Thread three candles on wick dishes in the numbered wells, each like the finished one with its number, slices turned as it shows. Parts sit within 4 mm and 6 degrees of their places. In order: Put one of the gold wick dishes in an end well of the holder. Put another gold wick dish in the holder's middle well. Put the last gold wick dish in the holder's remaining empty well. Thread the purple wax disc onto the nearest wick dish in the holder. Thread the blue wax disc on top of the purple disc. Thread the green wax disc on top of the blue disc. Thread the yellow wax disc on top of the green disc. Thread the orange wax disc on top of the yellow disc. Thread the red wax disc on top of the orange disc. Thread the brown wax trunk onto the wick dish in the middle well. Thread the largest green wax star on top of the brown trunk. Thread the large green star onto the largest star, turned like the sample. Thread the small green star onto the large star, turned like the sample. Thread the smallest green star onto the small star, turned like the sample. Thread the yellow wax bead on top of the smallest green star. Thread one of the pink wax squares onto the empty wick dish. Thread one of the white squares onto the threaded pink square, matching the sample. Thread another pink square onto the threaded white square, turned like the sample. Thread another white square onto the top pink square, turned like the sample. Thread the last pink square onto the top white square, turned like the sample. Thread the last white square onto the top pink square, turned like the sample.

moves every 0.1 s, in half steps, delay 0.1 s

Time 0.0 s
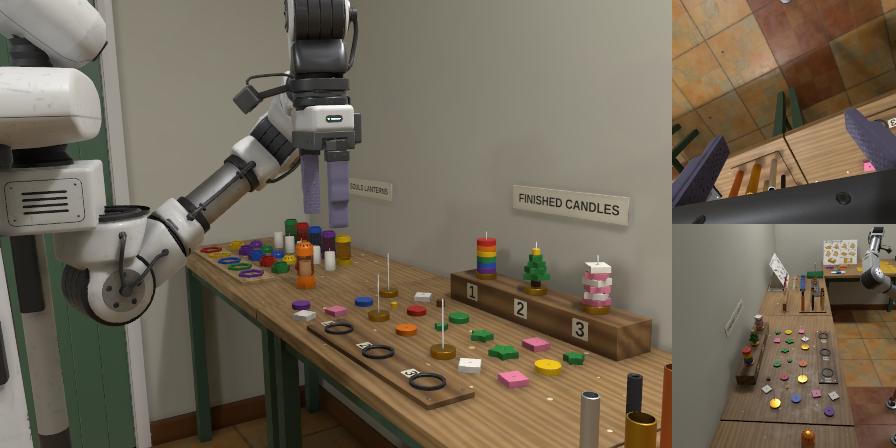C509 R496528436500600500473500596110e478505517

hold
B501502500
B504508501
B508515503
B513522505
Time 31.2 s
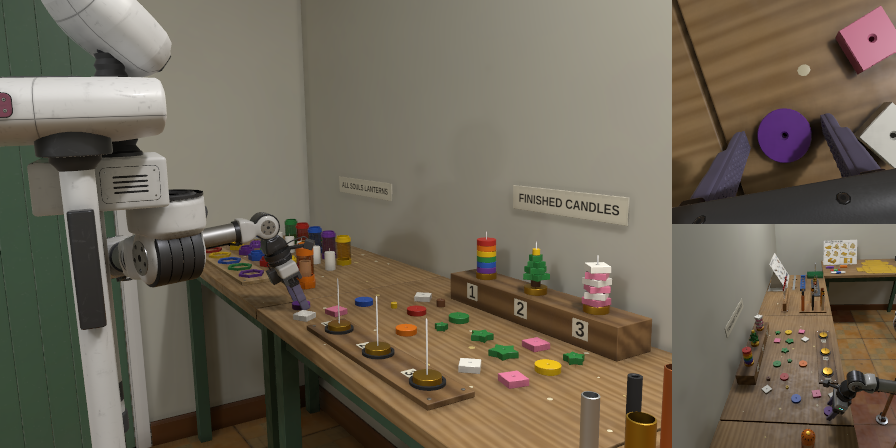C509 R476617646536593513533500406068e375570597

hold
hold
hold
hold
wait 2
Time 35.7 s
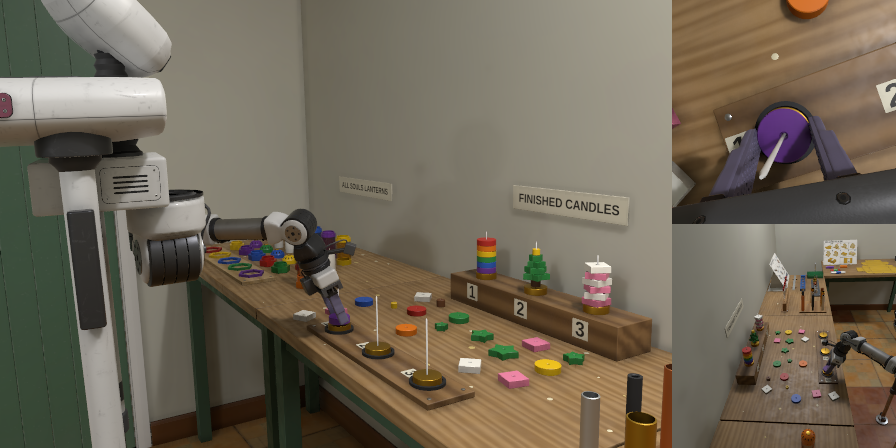C509 R500610591535593512533500406047e392560607

R500500500
hold
hold
R500480500500500500508
R500454500
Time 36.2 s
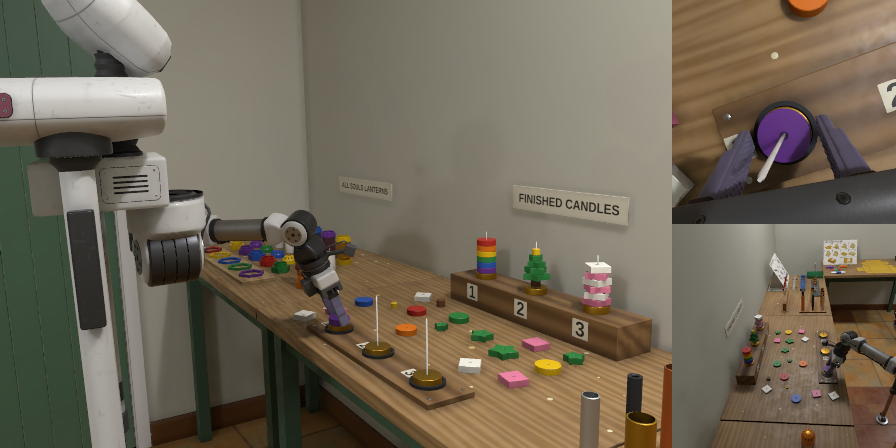C509 R500608591535593512533500406068e392559607

R500426500
R501408506
R509406530
R516416553
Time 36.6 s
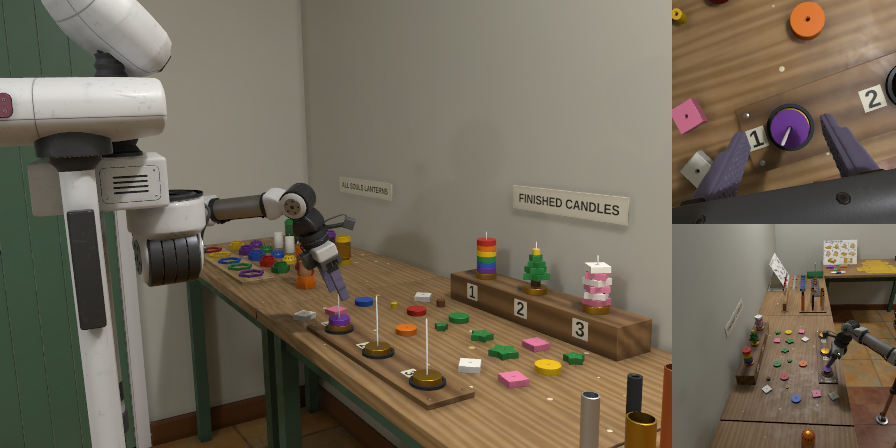C509 R501590594535593512533500406068e393550608

R521438569
R521464574
R520498572
R520524572
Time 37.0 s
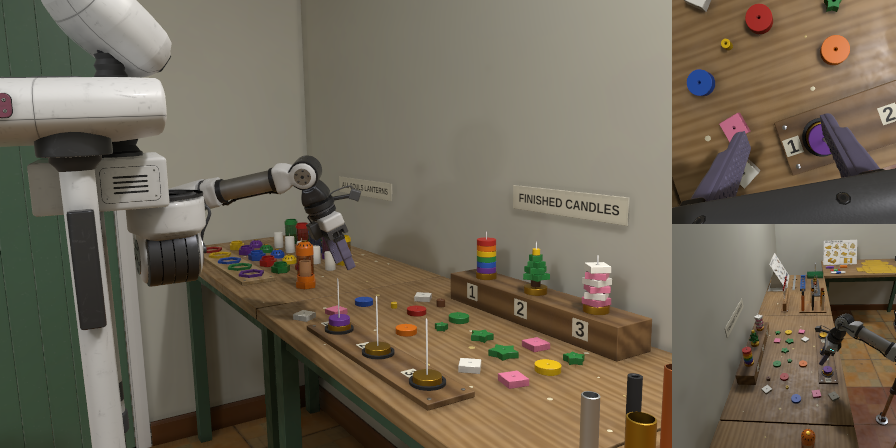C509 R506582609535593512533500406068e397546609

R522546582
R527556594
R528562600
R530562599
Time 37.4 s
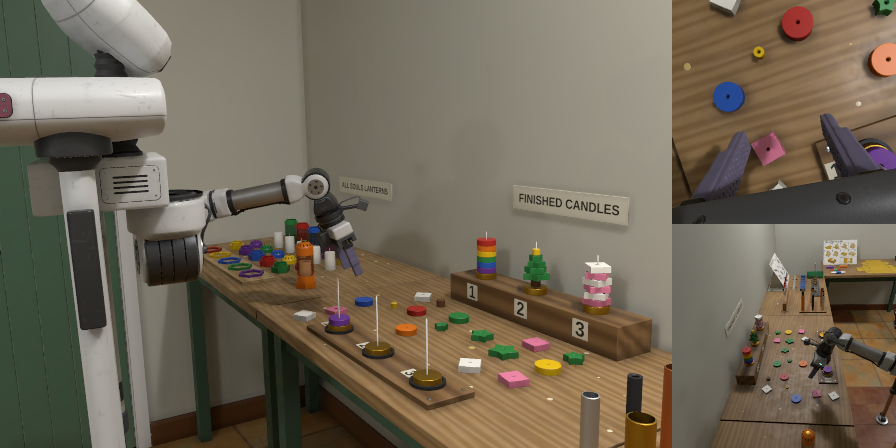C509 R511593629535593512533500406068e402553611

R526558592
R523552584
R518540564
R512528542
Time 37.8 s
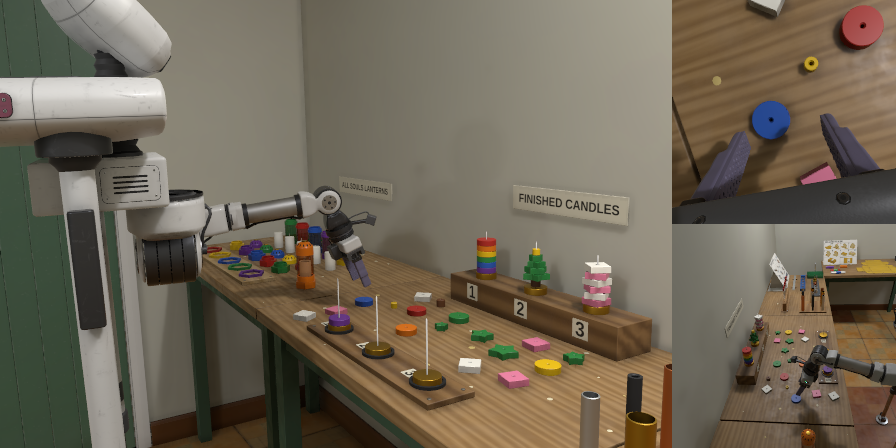C509 R516604647535593512533500406068e409559612

R507512519
R501504506
R500500500
hold
hold
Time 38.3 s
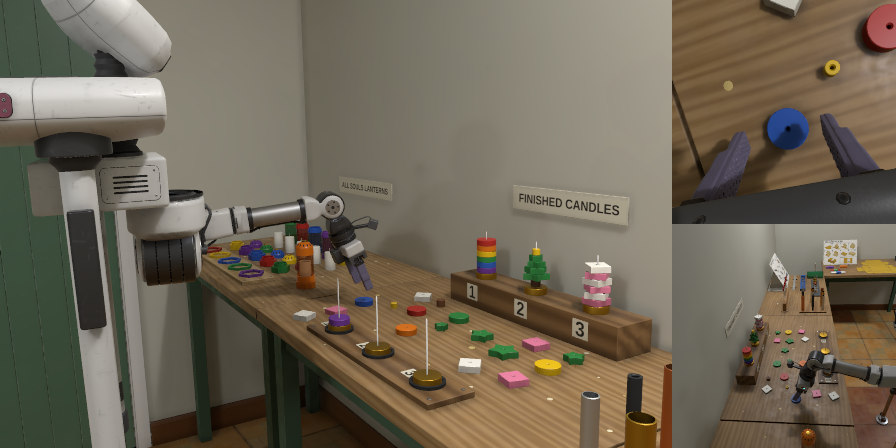C509 R517606649535593513533500406068e411559613

hold
R500516500
R500532500
R500542500e501530497
R500540500e501528497
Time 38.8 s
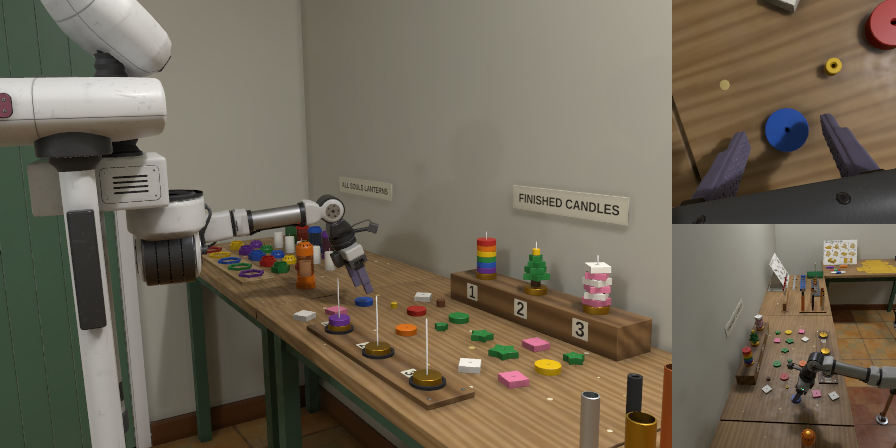C509 R517610649535593513533500406068e411563612

R502534499
R500524500
R500512500
R500504500
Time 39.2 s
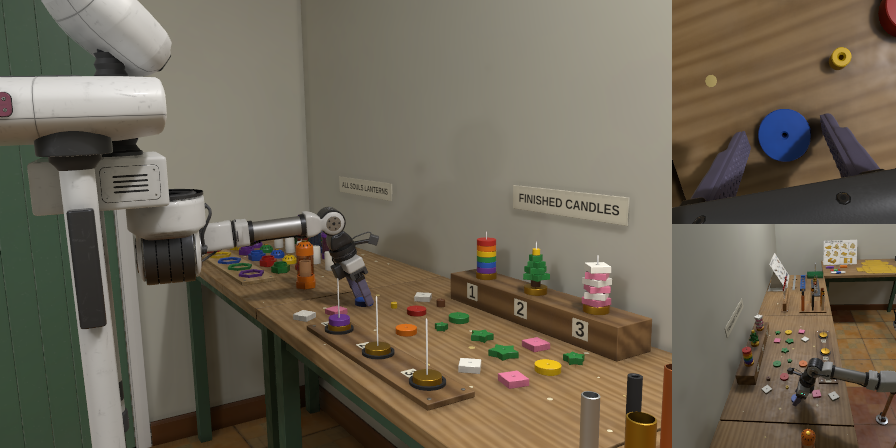C509 R517617649535593513533500406068e411566612

R500500500
R500500500500500500473
hold
hold
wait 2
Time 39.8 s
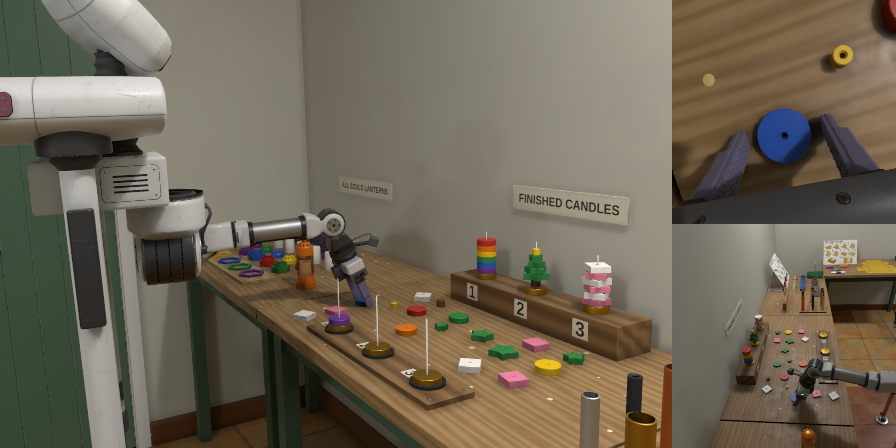C509 R517617649535593513533500406056e411566612

hold
hold
hold
R500482500500500500493
R498460497500500500504
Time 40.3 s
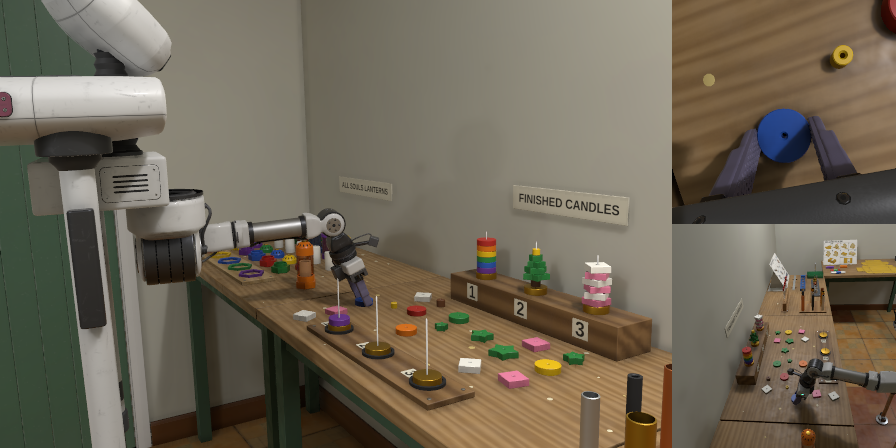C509 R517617649535593513533500406047e411565612

R495438480
R491424459
R485424434
R484432416
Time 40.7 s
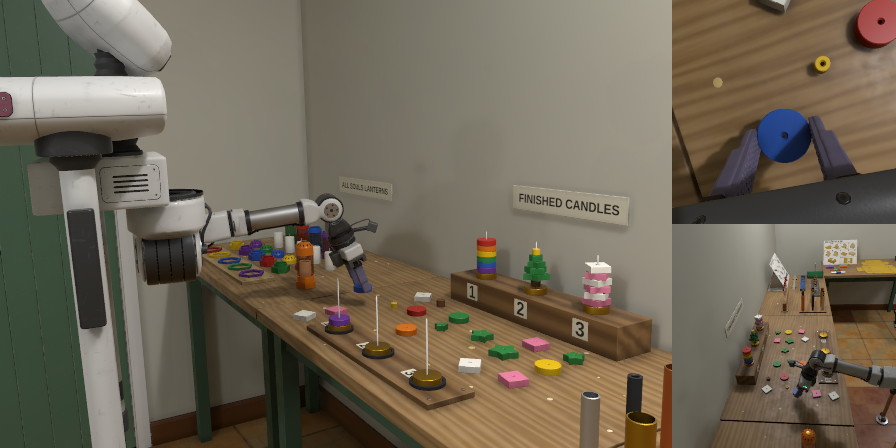C509 R516603643535593513533500406047e407558612

R480438407
R481438404
R480442402
R480448402
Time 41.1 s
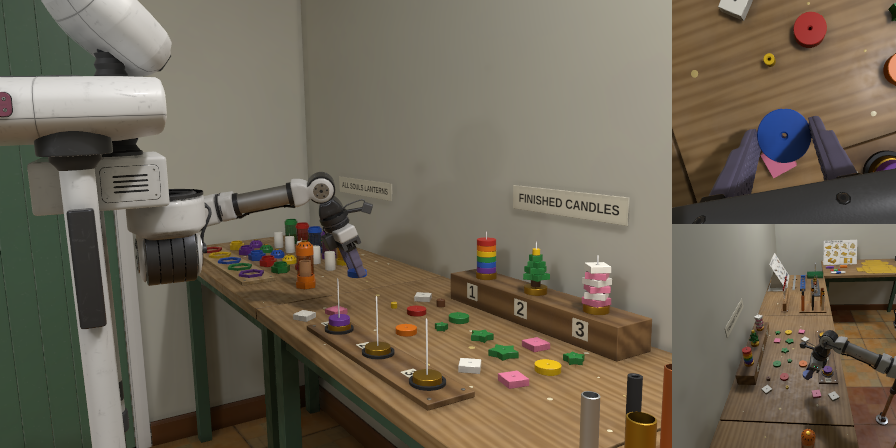C509 R511589623535593513533501406047e401550610

R482458405
R484470412
R487484433
R490494457
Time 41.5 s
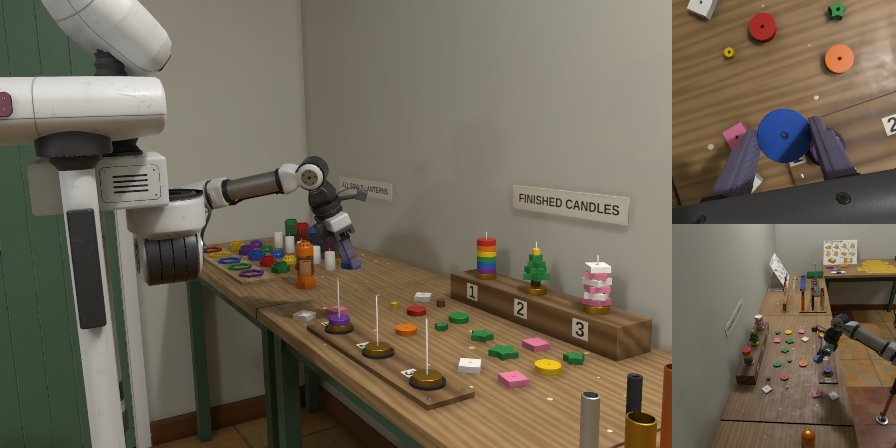C509 R508581603535593513533500406047e399545609

R496498479
hold
hold
R500500500
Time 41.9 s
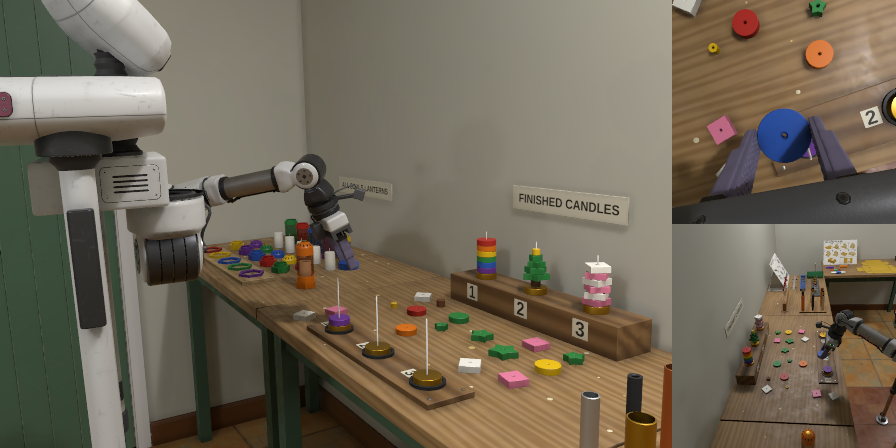C509 R507580599535593512533500406047e399544609

R498500497
R490500487
R479502478
R475504471
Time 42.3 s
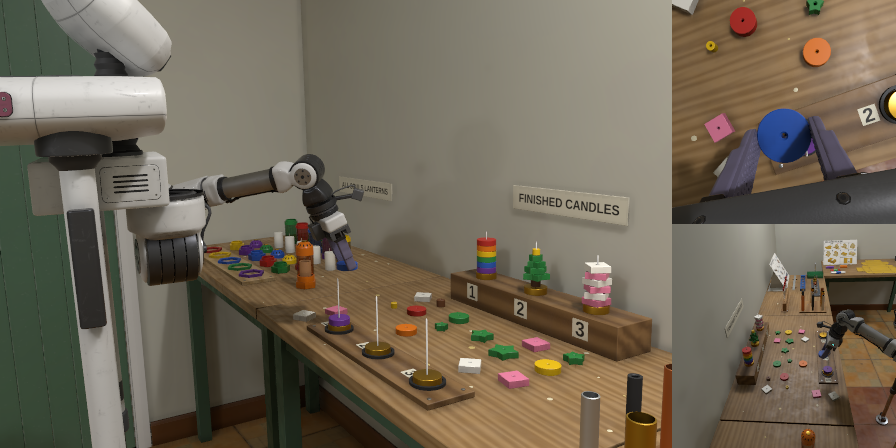C509 R504581596535593512533500406047e397544609

R475508471
R482510478
R491512489e495512499
R498516497e498514501
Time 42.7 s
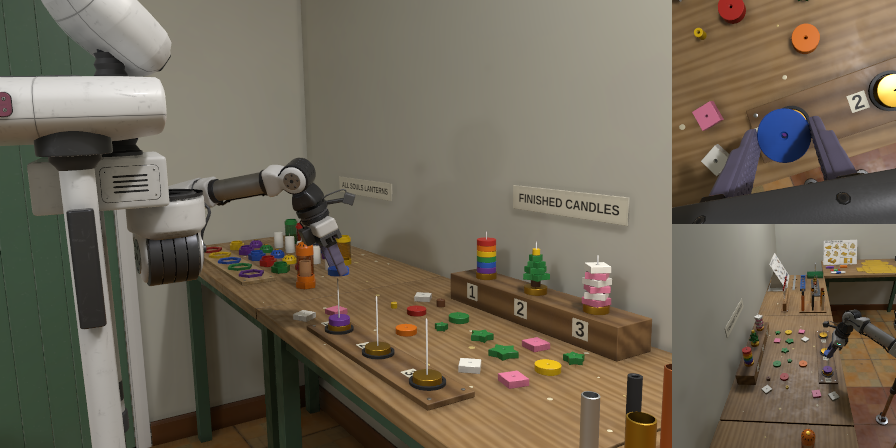C509 R501583592535593513533500406047e394546608

R500520500e498514501
R500530500
R500540500
R500554500
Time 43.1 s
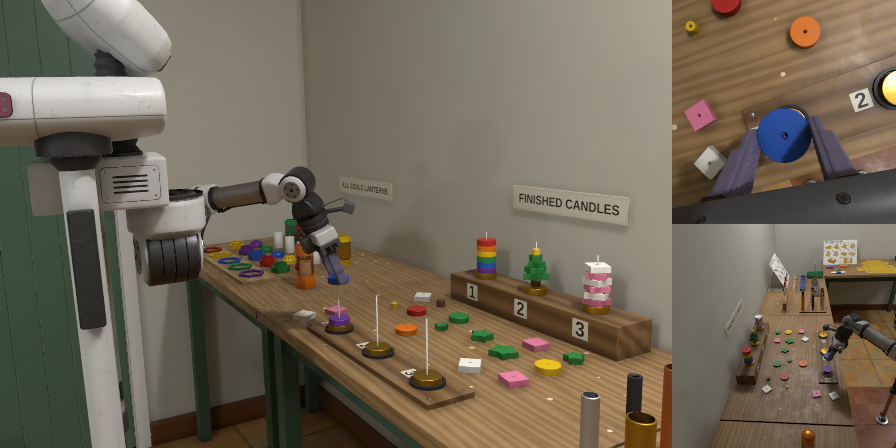C509 R501589592535593512533500406047e394549608

R500564500
R500566500
R500560500
R500544500
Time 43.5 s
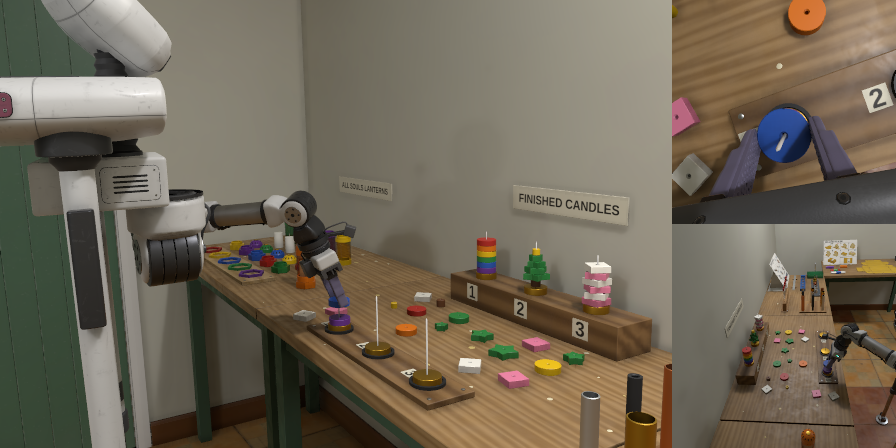C509 R501603592535593512533500406047e393556608

R500526500500500500513
R500512500
hold
hold
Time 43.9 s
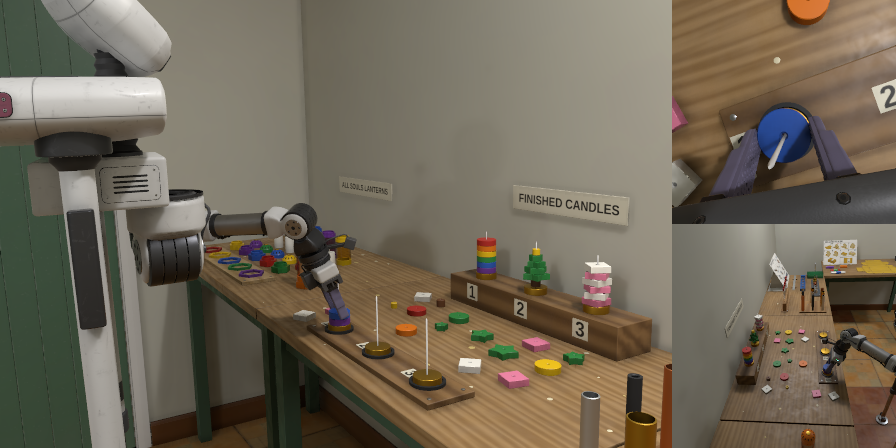C509 R501607592535593512533500406058e393558608

hold
hold
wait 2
R500478500500500500508
R505454501
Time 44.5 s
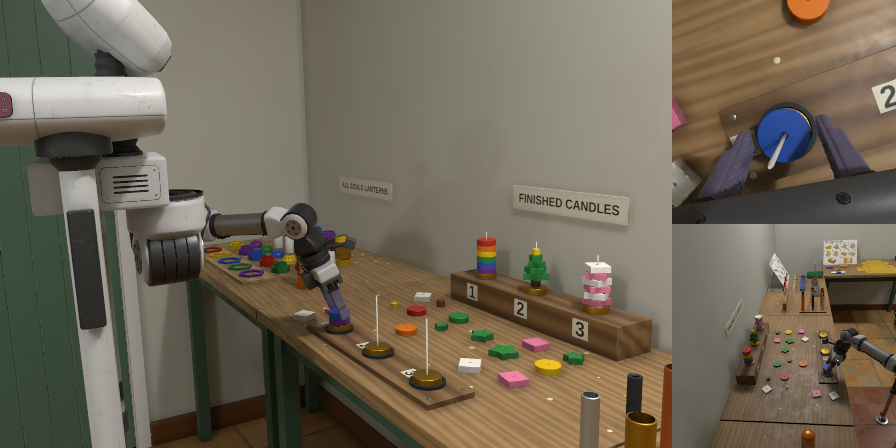C509 R501605592535593512533500406060e393557608

R524430504
R546416510
R567416518
R580430519
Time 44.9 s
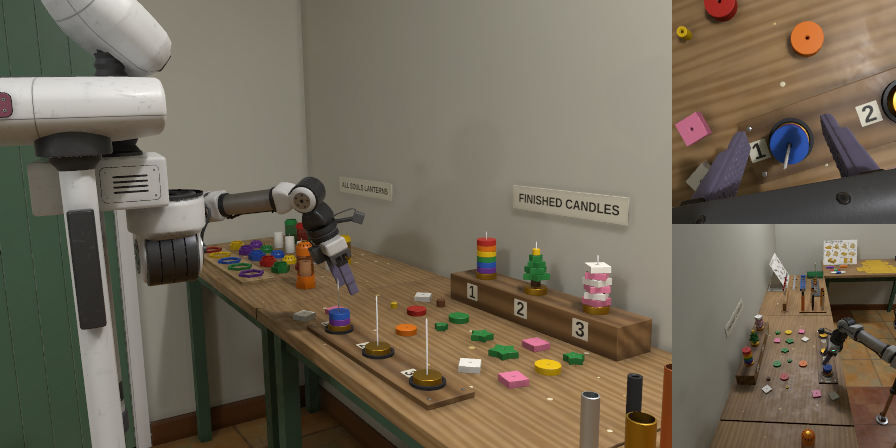C509 R510588594535593512533500406068e403547611

R576454517
R569482517
R575512520
R588536521
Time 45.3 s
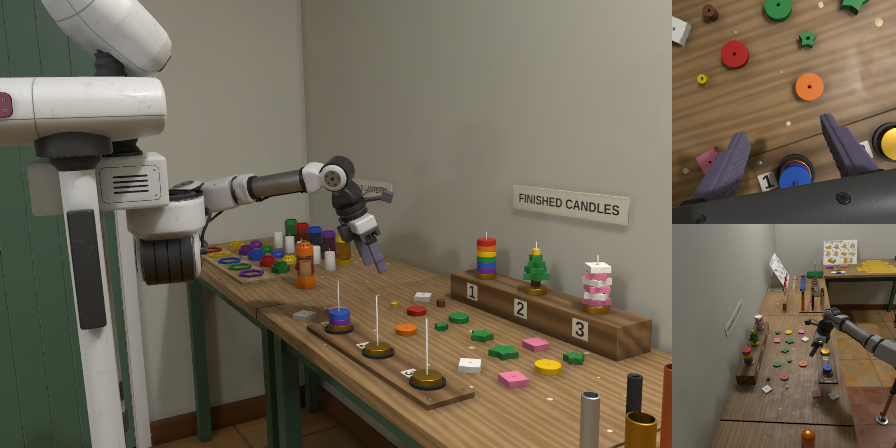C509 R526583598535593512533500406068e419543613

R601550523
R607554526
R610556527
R607558526
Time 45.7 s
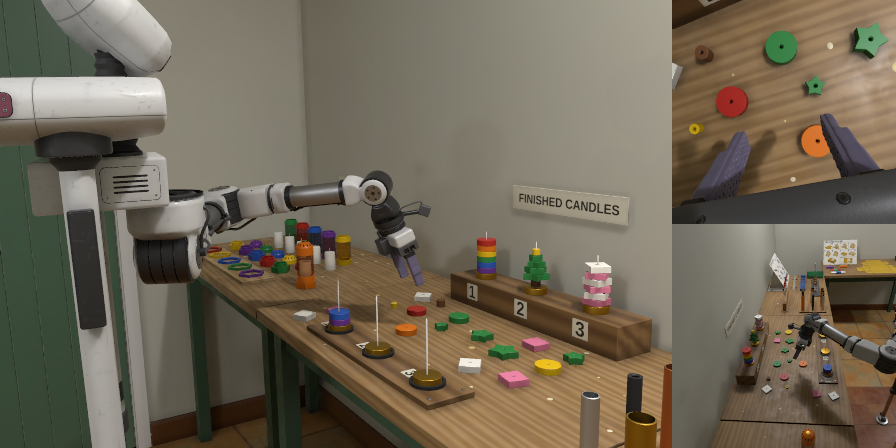C509 R549594603535593512533500406068e440548613

R602556525
R592548524
R570536518
R547526511
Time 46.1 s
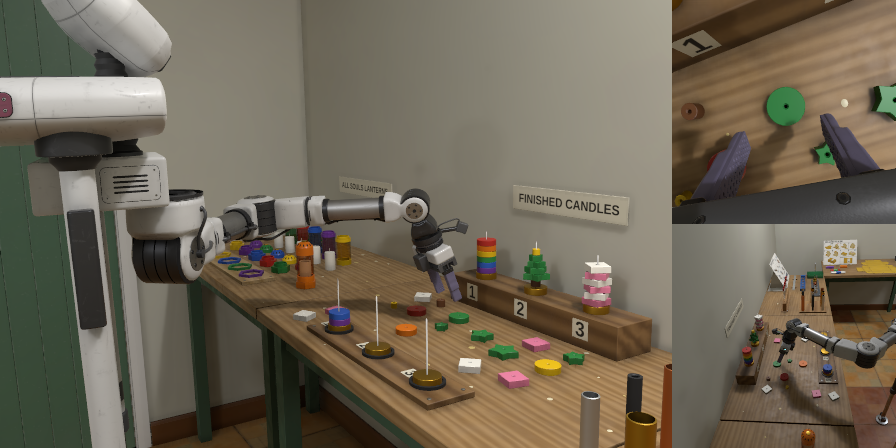C509 R568604608535593512533500406068e457553608

R522512505
R505504501
hold
hold
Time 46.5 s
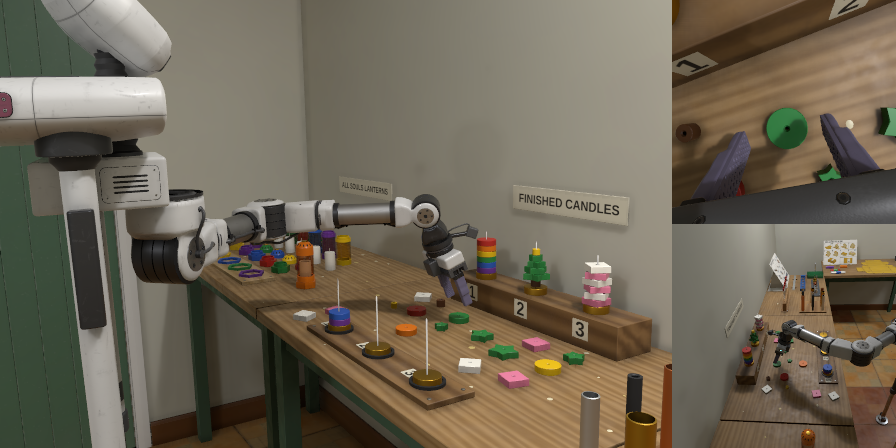C509 R571606608535593512533500406068e460554607

R501516502
R501532502
R500542500
R500542500
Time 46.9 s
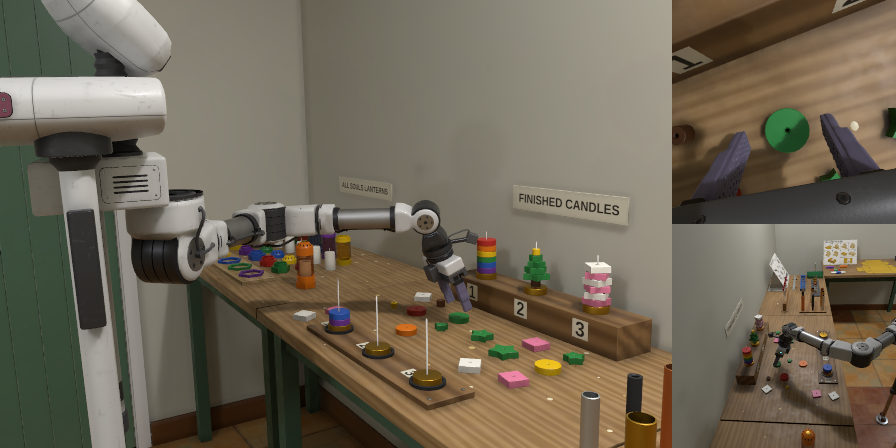C509 R571612609535593512533500406068e460557607

R500534500
R500526500
hold
hold
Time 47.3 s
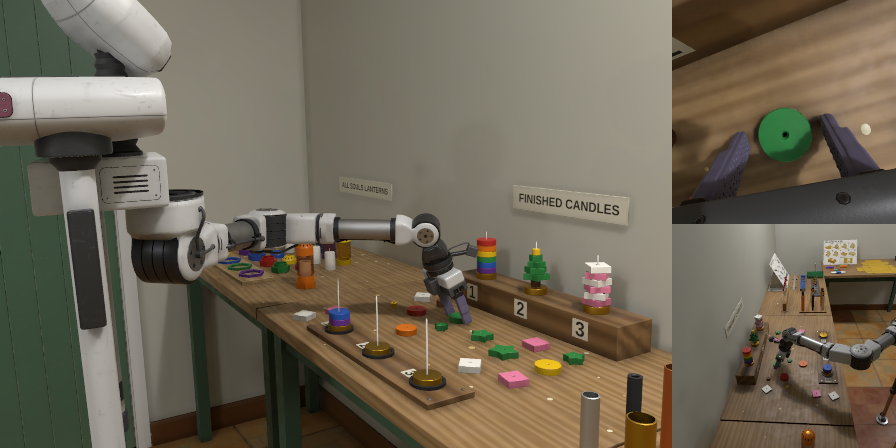C509 R571617609535593512533500406068e460559607

R500500500500500500473
hold
hold
hold
hold
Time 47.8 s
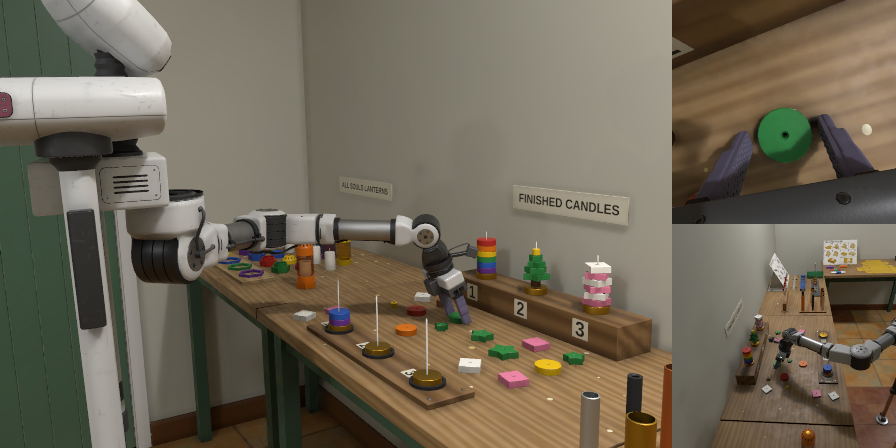C509 R571617609535593512533500406049e460559607

hold
hold
R500500500500500500493
R500500500500500500504
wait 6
R500478500e500498500
R493454500
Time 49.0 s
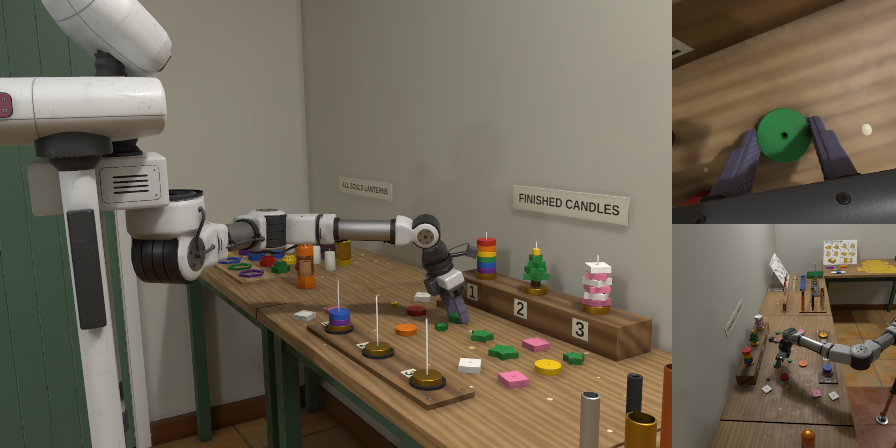C509 R571617609535593512533500406047e460559607

R468432494
R441420487
R413424480
R397434476
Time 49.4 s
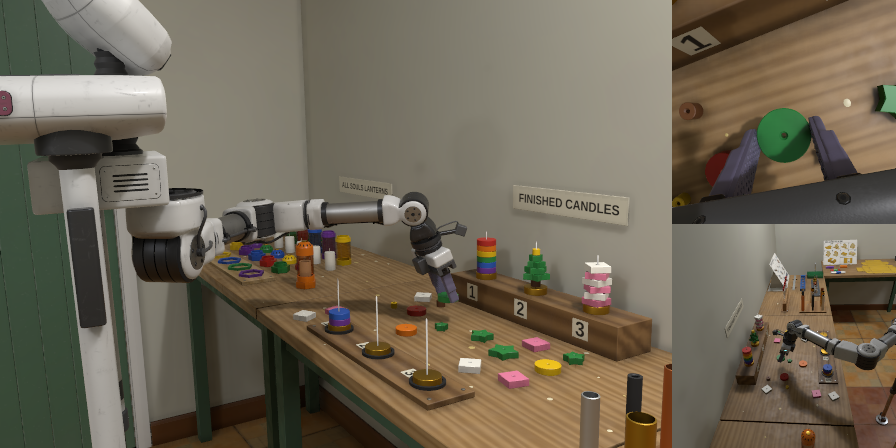C509 R559600606536593513533500406047e449552611

R388440474
R387442475
R386444474
R386448474
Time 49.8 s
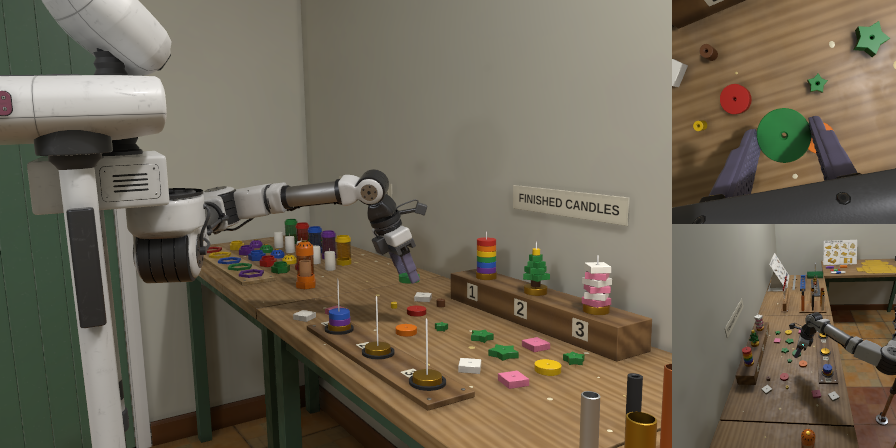C509 R535587601536593513533500406047e427545614

R388460474
R396472475
R420486481
R445494487
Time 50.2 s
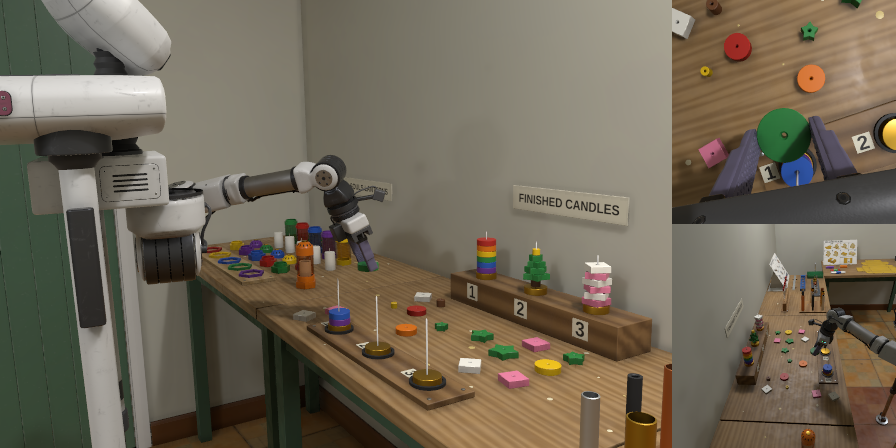C509 R514581596536593513533500406047e407543611

R473500493
R492500498
hold
R500500500
R497500499
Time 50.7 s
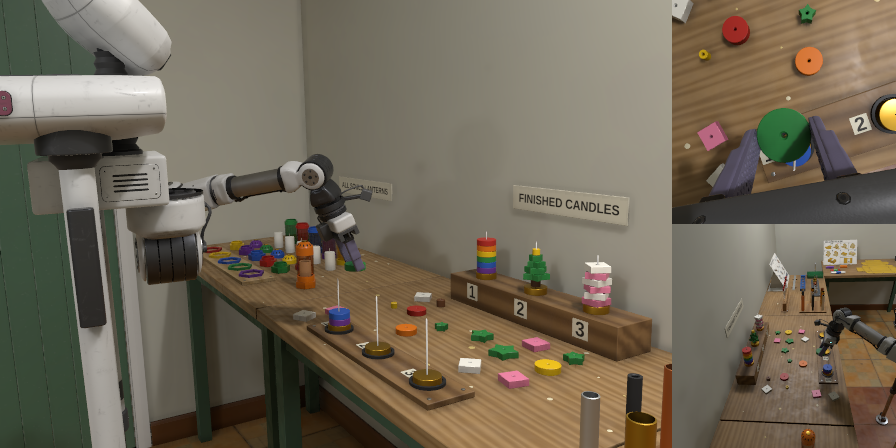C509 R510581595535593512533500406047e404543611

R482500494
R467502488
R458504486
R461508486
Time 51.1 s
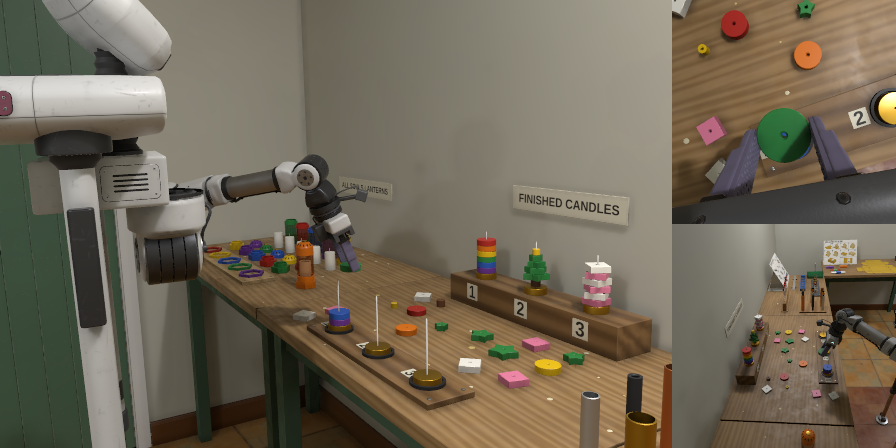C509 R505581593535593512533500406047e398544609

R473512491
R485514495
R495516499
R500520500
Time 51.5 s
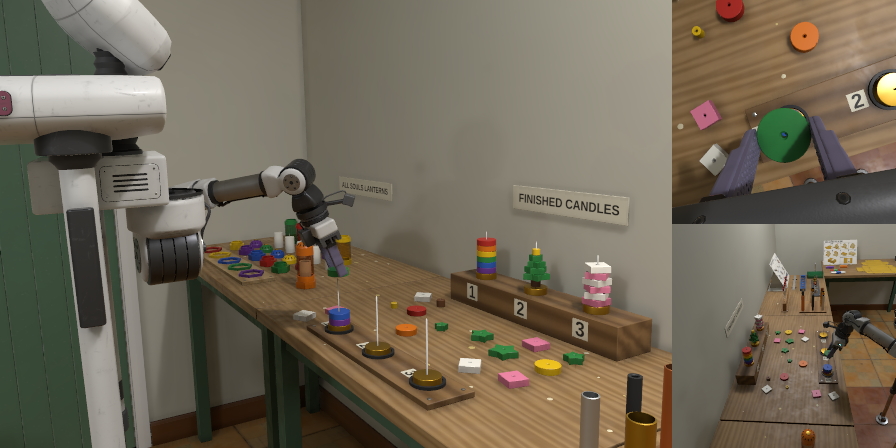C509 R500583591535593512533500406047e394546608

R500526500
R500534500e498526501
R500546500
R500554500
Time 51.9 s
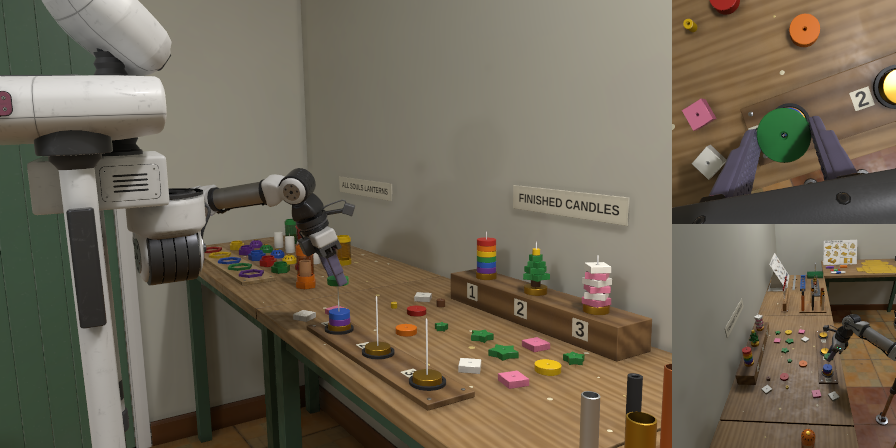C509 R500590591535593512533500406047e393551608

R500554500
R500550500
R500536500
R500522500500500500513
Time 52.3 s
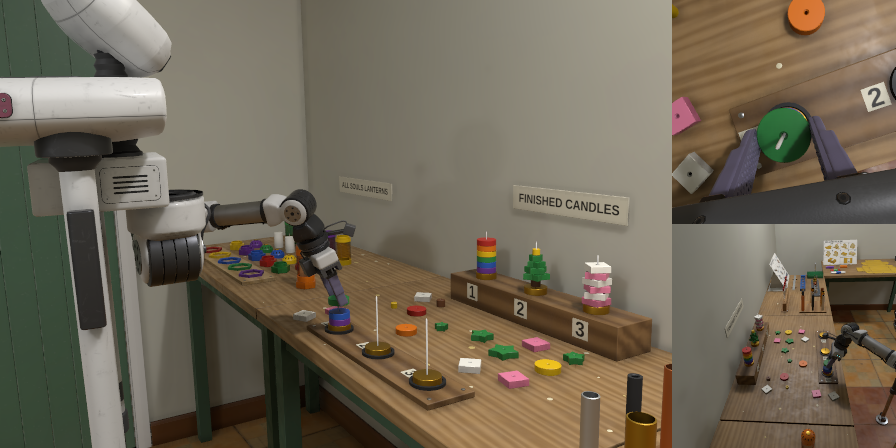C509 R500601591535593512533500406047e393556608

hold
R500502500
hold
hold
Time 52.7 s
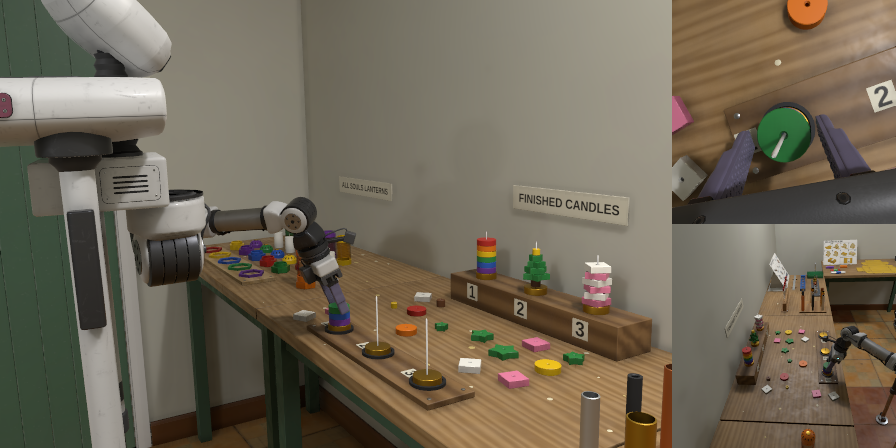C509 R500603591535593512533500406060e393557608

hold
R500480500500500500508
R500454500
R500428500
R507414496
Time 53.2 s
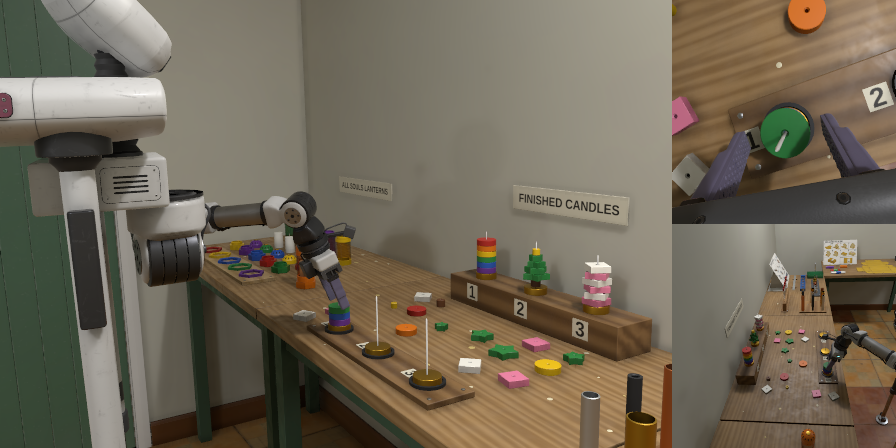C509 R500597591535593512533500406068e393552608

R529422482
R556440466
R582468450
R597490441
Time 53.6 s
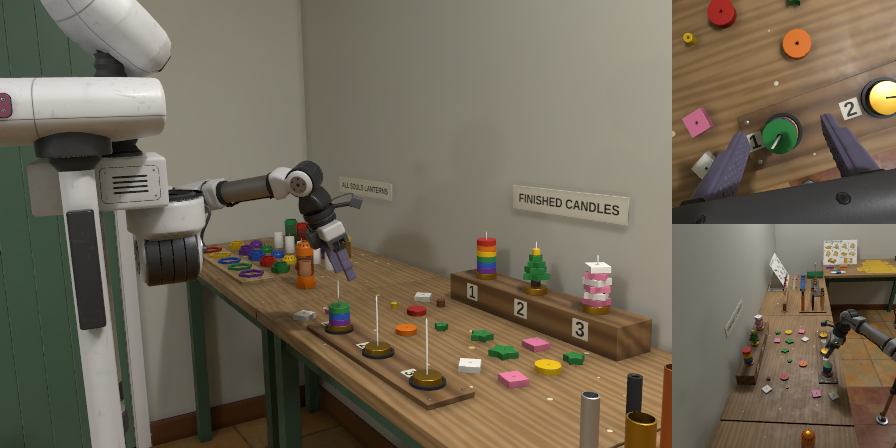C509 R509581586535593512533500406068e408542611

R604504436
R604510436
R601518436
R601526436
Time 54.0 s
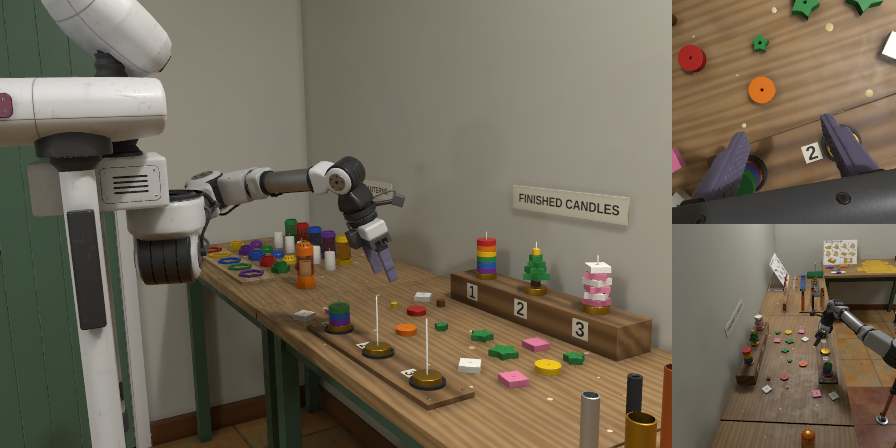C509 R531582572535593512533500406068e437537612

R601532439
R601536439
R601538439e615518458
R599538440e607524453
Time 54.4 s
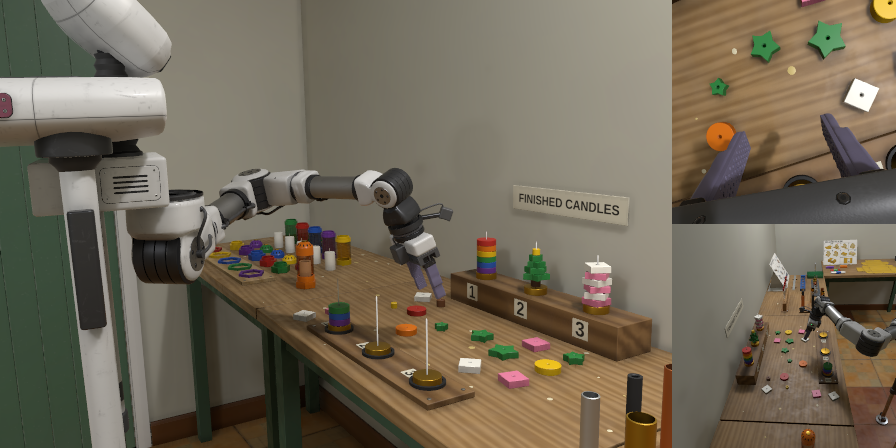C509 R553589559535593512533500406068e463538604

R599538440e600526448
R599538440
R599540440
R599540440
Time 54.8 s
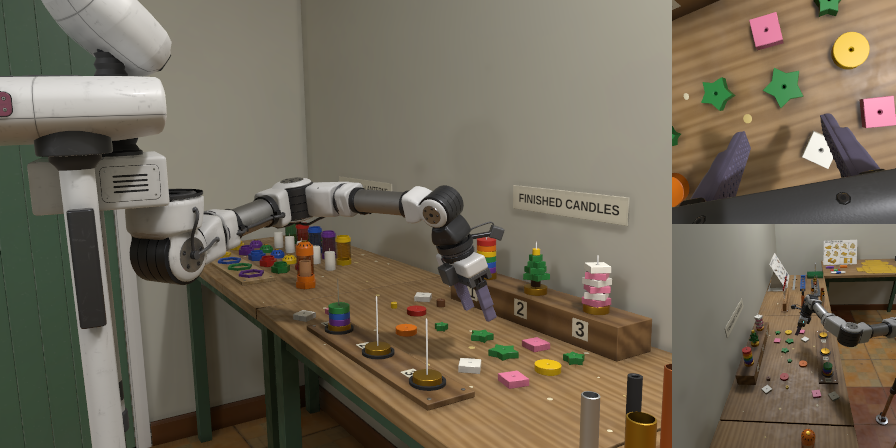C509 R572596547535593512533500406068e480542595

R594536443
R582532450
R561526462
R542518477
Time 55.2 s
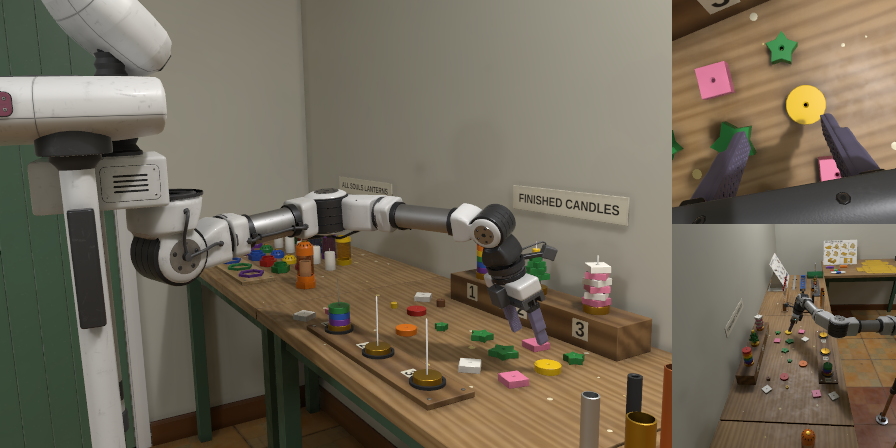C509 R593604533535593512533500406068e499548576

R523510491
hold
hold
hold
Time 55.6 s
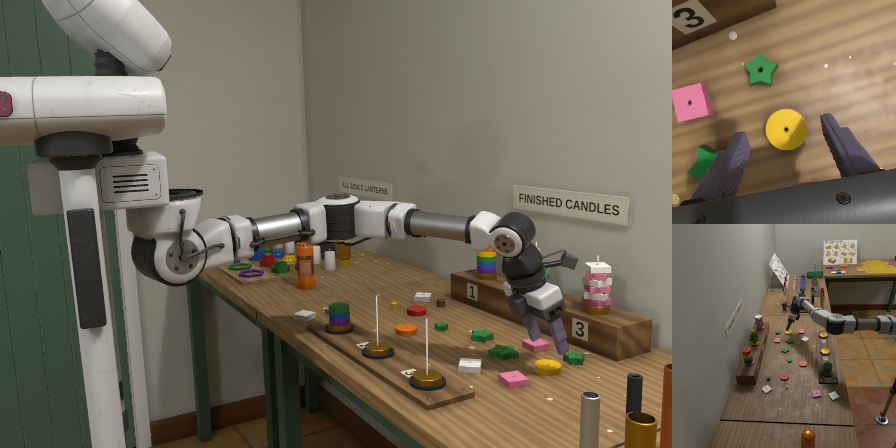C509 R598606531535593512533500406068e501549573

R498516501
R501532502
R501542502
R500542500
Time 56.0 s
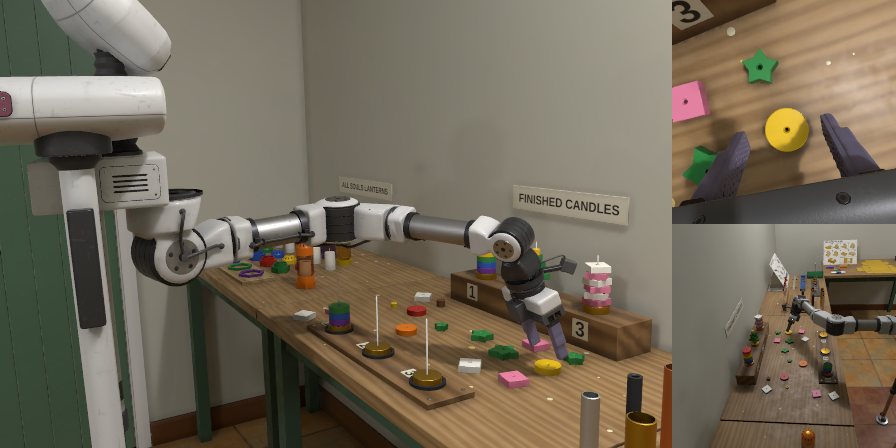C509 R598610531535593512533500406068e501552573

R498534501
R500524500502500499500
hold
R500504500
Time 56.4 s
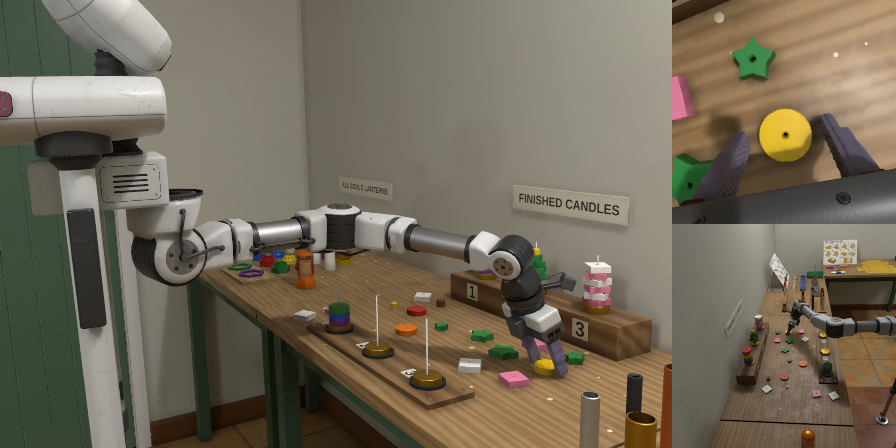C509 R598617531535593512533500406068e501554573

hold
R500500500500500500473
R500500500
hold
hold
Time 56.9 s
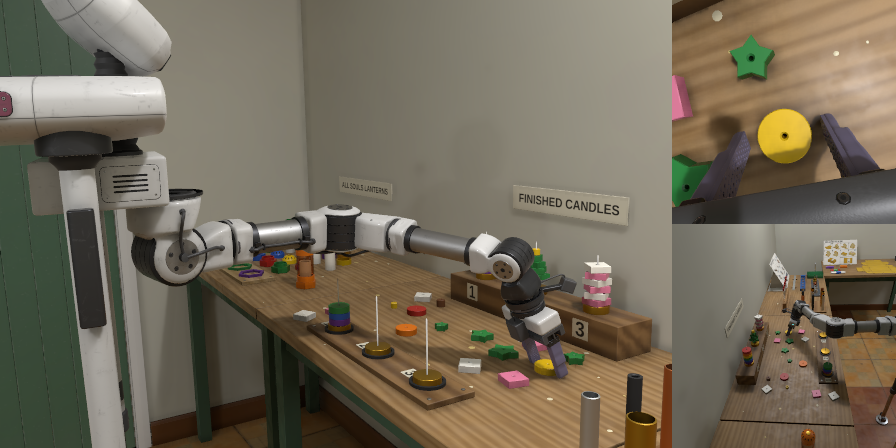C509 R598617531536593513533500406060e501554573

hold
hold
hold
R500500500500500500493
R500500500500500500504
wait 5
R498478501
R493456504
